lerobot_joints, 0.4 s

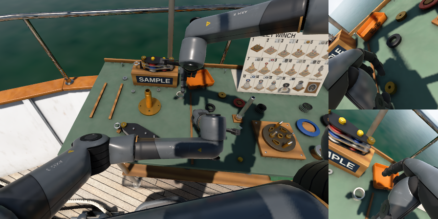R joints 104 66 -110 103 -113 61 -87, 581 -187 164, 0 0 -100, 91 -42 0, 71, tips 17 -13 122, 29 105 124, 6 44 75, -13 40 67. L joints 51 -2 -84 86 10 -87 89, 418 -227 27, 2 3 -100, -98 19 -1, 20, tips 17 -21 108, 26 -71 109, 6 -44 75, -13 -40 66. Torso joints 715. Base. Head -10 54. Camera 122 -13 610, 58 -10 -81, -17 -99 0
{"right_j1.pos": 103.6, "right_j2.pos": 65.8, "right_j3.pos": -109.8, "right_j4.pos": 103.4, "right_j5.pos": -113.3, "right_j6.pos": 61.2, "right_j7.pos": -87.0, "right_grip.pos": 74, "right_thumb_x.pos": 16.6, "right_thumb_y.pos": -12.8, "right_thumb_z.pos": 121.9, "right_index_x.pos": 29.0, "right_index_y.pos": 105.0, "right_index_z.pos": 123.7, "right_middle_x.pos": 5.6, "right_middle_y.pos": 43.7, "right_middle_z.pos": 74.9, "right_ring_x.pos": -13.1, "right_ring_y.pos": 40.1, "right_ring_z.pos": 66.5, "left_j1.pos": 50.7, "left_j2.pos": -2.0, "left_j3.pos": -84.3, "left_j4.pos": 85.9, "left_j5.pos": 10.3, "left_j6.pos": -87.0, "left_j7.pos": 88.6, "left_grip.pos": 21, "left_thumb_x.pos": 17.4, "left_thumb_y.pos": -21.0, "left_thumb_z.pos": 107.9, "left_index_x.pos": 26.2, "left_index_y.pos": -71.4, "left_index_z.pos": 109.5, "left_middle_x.pos": 5.6, "left_middle_y.pos": -43.8, "left_middle_z.pos": 74.7, "left_ring_x.pos": -13.1, "left_ring_y.pos": -40.0, "left_ring_z.pos": 66.3, "t1.pos": 714.9, "forward.pos": 0.0, "left.pos": 0.0, "turn_left.pos": 0.0, "pan.pos": -9.9, "tilt.pos": 54.0}

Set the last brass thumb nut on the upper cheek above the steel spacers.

{"right_j1.pos": 103.6, "right_j2.pos": 65.9, "right_j3.pos": -109.8, "right_j4.pos": 103.4, "right_j5.pos": -113.2, "right_j6.pos": 61.2, "right_j7.pos": -87.1, "right_grip.pos": 74, "right_thumb_x.pos": 16.6, "right_thumb_y.pos": -12.9, "right_thumb_z.pos": 122.1, "right_index_x.pos": 28.7, "right_index_y.pos": 105.1, "right_index_z.pos": 123.7, "right_middle_x.pos": 5.6, "right_middle_y.pos": 43.8, "right_middle_z.pos": 75.6, "right_ring_x.pos": -13.2, "right_ring_y.pos": 40.1, "right_ring_z.pos": 66.6, "left_j1.pos": 52.8, "left_j2.pos": -1.6, "left_j3.pos": -86.2, "left_j4.pos": 85.4, "left_j5.pos": 12.5, "left_j6.pos": -86.2, "left_j7.pos": 91.2, "left_grip.pos": 21, "left_thumb_x.pos": 17.3, "left_thumb_y.pos": -20.2, "left_thumb_z.pos": 107.9, "left_index_x.pos": 26.5, "left_index_y.pos": -71.4, "left_index_z.pos": 109.4, "left_middle_x.pos": 5.6, "left_middle_y.pos": -43.4, "left_middle_z.pos": 74.2, "left_ring_x.pos": -13.3, "left_ring_y.pos": -40.0, "left_ring_z.pos": 66.4, "t1.pos": 714.1, "forward.pos": 0.0, "left.pos": 0.0, "turn_left.pos": 0.0, "pan.pos": -9.9, "tilt.pos": 54.0}
